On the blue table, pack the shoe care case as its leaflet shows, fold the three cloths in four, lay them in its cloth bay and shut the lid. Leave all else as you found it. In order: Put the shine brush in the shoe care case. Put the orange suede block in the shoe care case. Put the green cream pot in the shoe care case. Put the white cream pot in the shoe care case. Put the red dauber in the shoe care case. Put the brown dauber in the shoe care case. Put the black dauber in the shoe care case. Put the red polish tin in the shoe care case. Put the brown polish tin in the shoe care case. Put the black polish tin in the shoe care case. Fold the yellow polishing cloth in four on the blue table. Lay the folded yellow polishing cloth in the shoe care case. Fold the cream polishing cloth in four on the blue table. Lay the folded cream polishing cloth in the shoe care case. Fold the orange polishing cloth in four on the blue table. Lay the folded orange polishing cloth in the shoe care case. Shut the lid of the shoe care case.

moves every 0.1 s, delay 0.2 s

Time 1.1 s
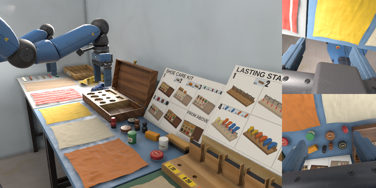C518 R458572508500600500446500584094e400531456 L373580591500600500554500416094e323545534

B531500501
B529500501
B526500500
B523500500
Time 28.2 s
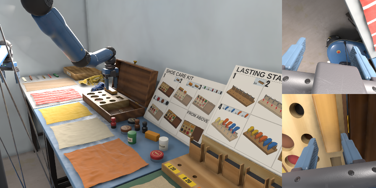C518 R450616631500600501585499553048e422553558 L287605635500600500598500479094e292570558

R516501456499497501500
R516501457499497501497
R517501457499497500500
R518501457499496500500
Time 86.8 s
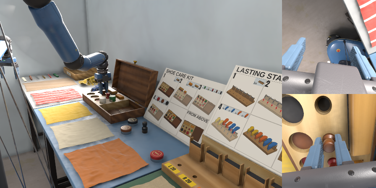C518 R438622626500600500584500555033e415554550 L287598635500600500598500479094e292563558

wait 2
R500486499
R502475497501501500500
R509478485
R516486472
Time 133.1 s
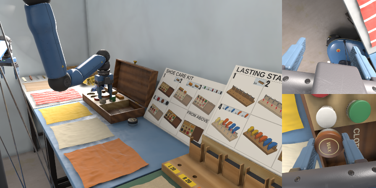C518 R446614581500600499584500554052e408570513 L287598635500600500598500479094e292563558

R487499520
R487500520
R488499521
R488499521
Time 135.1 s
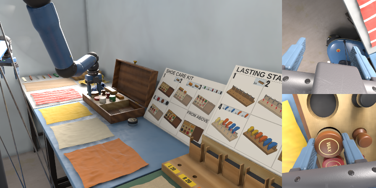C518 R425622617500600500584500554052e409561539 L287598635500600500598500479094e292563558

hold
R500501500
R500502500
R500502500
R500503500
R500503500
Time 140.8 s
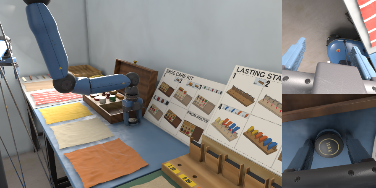C518 R487635541500600500584500554066e416570506 L287598635500600500598500479094e292563558

hold
hold
R500500500500500500495
hold
R500500500500500500495
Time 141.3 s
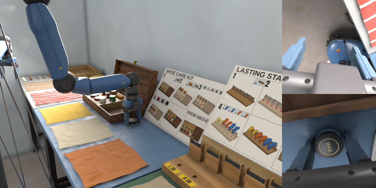C518 R487635541500600500584500554056e416570506 L287598635500600500598500479094e292563558

hold
R500500500500500500495
hold
R500500500500500500495
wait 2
R500493500
R500486500
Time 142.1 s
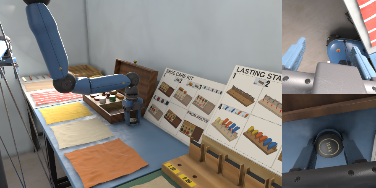C518 R487635541500600500584500554052e416570506 L287598635500600500598500479094e292563558

R499480501
R497478503
R494478506
R490480508
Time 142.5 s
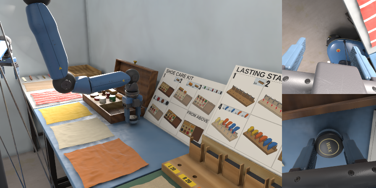C518 R487630541500600500584499554052e415570506 L287598635500600500598500479094e292563558

R487483511
R485486513
R484489515
R483492515
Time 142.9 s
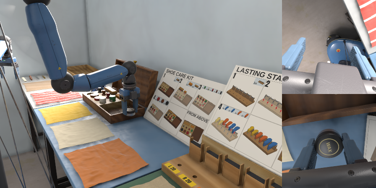C518 R483622545501600500584499554052e413570506 L287598635500600500598500479094e292563558

R482494515
R481494515
R481494515
R481495515
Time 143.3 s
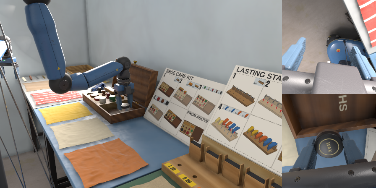C518 R476618551500600500584500554052e411571506 L287598635500600500598500479094e292563558

R482496515
R482496515
R482497515
R482497516
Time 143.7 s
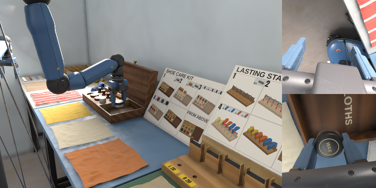C518 R467616558501600500584500554052e408571506 L287598635500600500598500479094e292563558

R482497516
R482497517
R483497517
R484498518
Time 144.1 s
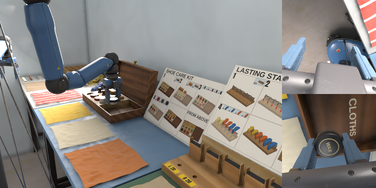C518 R459614565500600500584500554052e407571506 L287598635500600500598500479094e292563558

R484499518
R485499519
R486499520
R487499520
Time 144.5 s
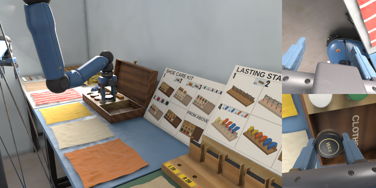C518 R452614573500600500584500554052e407571509 L287598635500600500598500479094e292563558

R487499520
R487500521
R487499521
R487499520
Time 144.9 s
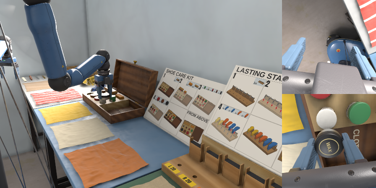C518 R446614582500600500584500554052e408570513 L287598635500600500598500479094e292563558

R488499521
R488500521
R488499521
R487499521
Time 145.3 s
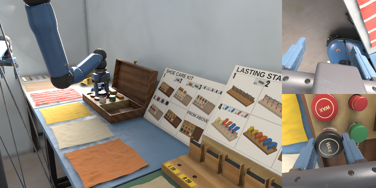C518 R440614591500600500584500554052e409569519 L287598635500600500598500479094e292563558

R487500521
R488500520
R488500520
R487499521
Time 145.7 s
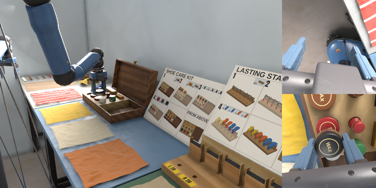C518 R435614601500600500584500554052e409567526 L287598635500600500598500479094e292563558

R487500521
R488500521
R488500521
R487501521
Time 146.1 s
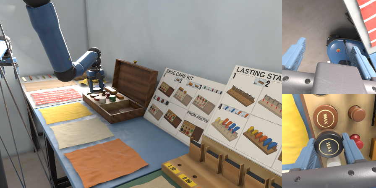C518 R429614610500600500584500554052e409564533 L287598635500600500598500479094e292563558

R487502520
R487501520
R488501520
R487502520
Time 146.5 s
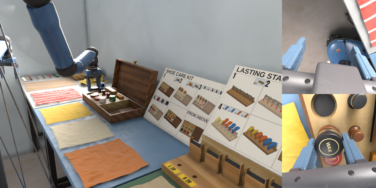C518 R424615619500600500584500554052e408560541 L287598635500600500598500479094e292563558

R488504519
R489507517
R493510511
R497511505
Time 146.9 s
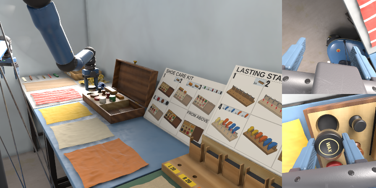C518 R418616628500600500584500554052e407556549 L287598635500600500598500479094e292563558

R499511501
R499509500
hold
hold
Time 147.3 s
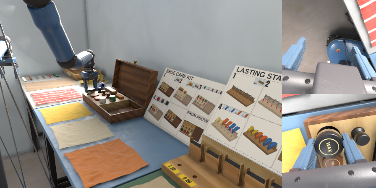C518 R416621631500600500584500554052e407553553 L287598635500600500598500479094e292563558

hold
hold
R501501500
R501502500
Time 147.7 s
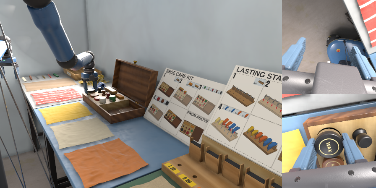C518 R416622631500600500584500554052e407553553 L287598635500600500598500479094e292563558

R500503500
R500503500
R500503500
R500503500
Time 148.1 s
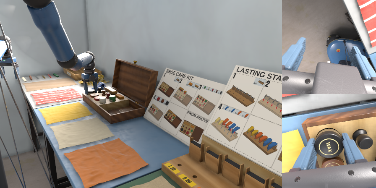C518 R416624631500600500584500554052e407553553 L287598635500600500598500479094e292563558

R500503500
R500504500
hold
R500500500500500500500
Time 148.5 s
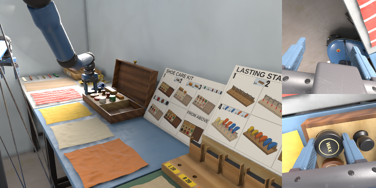C518 R416625631500600500584500554052e407553553 L287598634500600500598500479094e292563558

hold
hold
hold
hold
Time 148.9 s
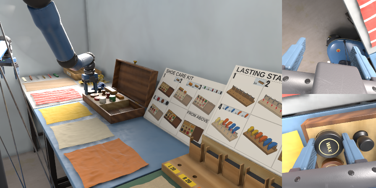C518 R416625632500600500584500554052e407553553 L287598635500600500598500479094e292563558

hold
R500500499500500500510
R500500499500500500508
hold
hold
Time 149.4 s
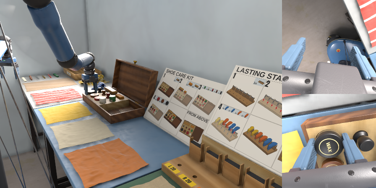C518 R416625632500600500584500554052e407553553 L287598635500600500598500479094e292563558

hold
hold
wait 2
R500490500500501499500
R499479499500500499495
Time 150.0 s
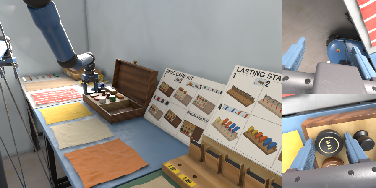C518 R416625631500600500584500554060e407553553 L287598635500600500598500479094e292563558

R498473497500495500500
R497472493500491500500
R494475488500489500495
R492479485500488500500
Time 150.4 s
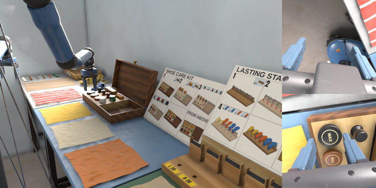C518 R416615630500600500581500558055e406554551 L287598635500600500598500479094e292563558

R491483482499488500495
R491488482499490500500
R494494489500494500494
hold
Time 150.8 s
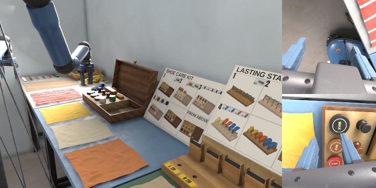C518 R412607624501600501570499572046e405558545 L287598635500600500598500479094e292563558

hold
R500500500
B500500499
B499504494
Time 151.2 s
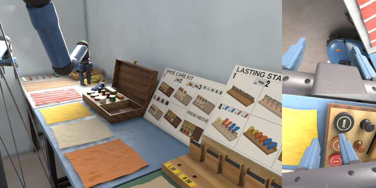C518 R411606622501600501567499574040e404560543 L287598635500600500598500479094e292563558

B498510484
B497517472
B497523461
B496529452
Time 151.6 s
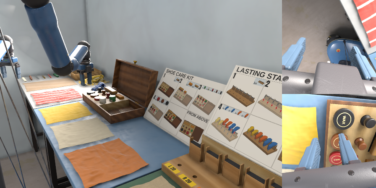C518 R413606619500600500570499572040e403560542 L290598636500600500597500476094e292563559

B495535443
B495539435
B495542430
B495544426
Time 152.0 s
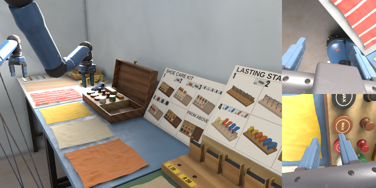C518 R419606608500600500580499560040e398560534 L300598644500600500592500461094e290563567

B494546423
B495546423
B495545425
B495544427
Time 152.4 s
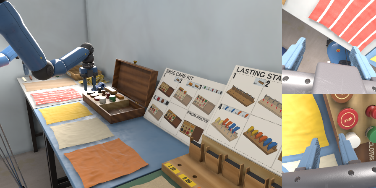C518 R424606591501600500592499540040e387560523 L316598653500600500581500441094e289563580

B495541432
B495537438
B496531447
B496526456
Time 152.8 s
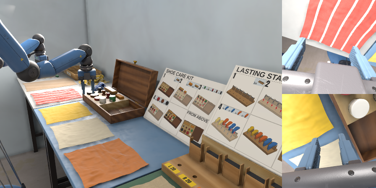C518 R425606573501600500598499519040e374560515 L333598658500600500566500425094e291563592

B497520466
B498514476
B499507488
hold
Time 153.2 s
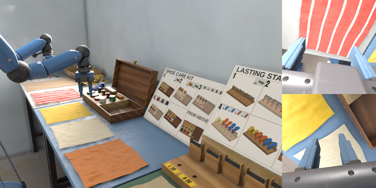C518 R424606564501600500600499506040e365560512 L344598659500600500556500417094e294563600

hold
R500501500500499500500 L506500493500505500496 B500500500
R499502501500497500500 L511502488500510500490
R499503502500496500500 L515503485500513500500
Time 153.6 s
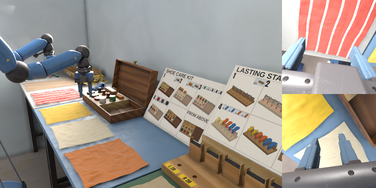C518 R424606562501600500600499505040e363560511 L345598658500600500554500416094e295563601

R498504503500496500500 L517504483500515500491
R499505504500495500500 L519506481500516500500
R499506503500495500500 L519507481500517500494
R499506503500495500500 L519507481500517500500
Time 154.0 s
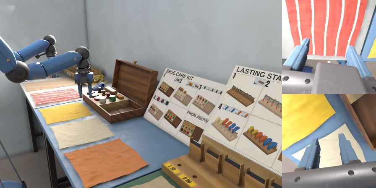C518 R423608564501600500599499511040e363560512 L352600651500600500535500406078e297564598

R498506503500495500497 L519507482500517499494
R499506504500496500500 L519508483500517499500
R499507504500495500500 L519509483500517500494
R498507504500495500500 L519509483500517500500
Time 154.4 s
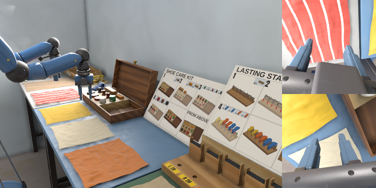C518 R423610565501600500598499519040e363559512 L361603643500600500510500400066e299564596

R498507504500495500500 L519509483500517500494
R499507504500495501500 L519509484500517500500
R499507504500495501500 L519510484500517500495
R498508504501496500500 L518511484500517499500
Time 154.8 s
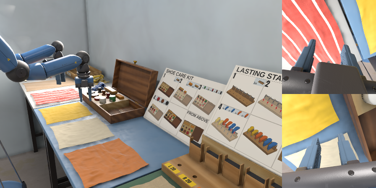C518 R422614567500600500597500526037e363559513 L369608636500600500483500401054e302563593

R498509504501495500500 L518511484500516499497
R498509504500494500500 L519511485500517500500
R499507505500494500500 L519511485500517500497
R499508505500494500500 L519512485500517500500
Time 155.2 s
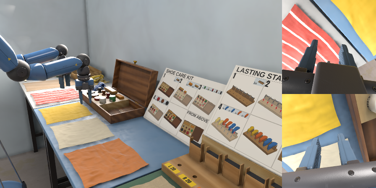C518 R422618569500600500594500534037e363559514 L377613629500600501459500409047e306562592

R499508506500493500500 L520513485500517500496
R498509506500493500500 L520514486500517499500
R498511506500493500500 L518516487499517499500
R498512505500494500500 L516518488499516500500
